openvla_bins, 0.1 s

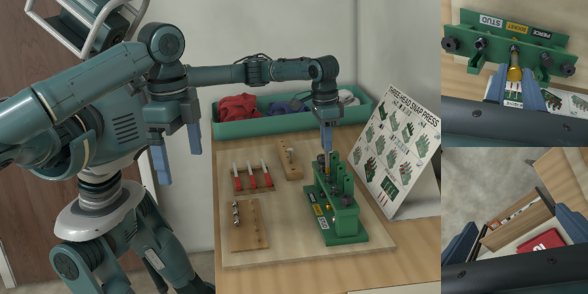R -69 26 800, 12 91 39, 38 -40 83, 110. L 286 -6 1228, 13 91 39, -3 -39 92, 21. Base. Camera 735, -12 -91 -39

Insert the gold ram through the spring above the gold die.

128 128 128 128 128 128 255 129 134 130 128 128 128 0 128 128 128
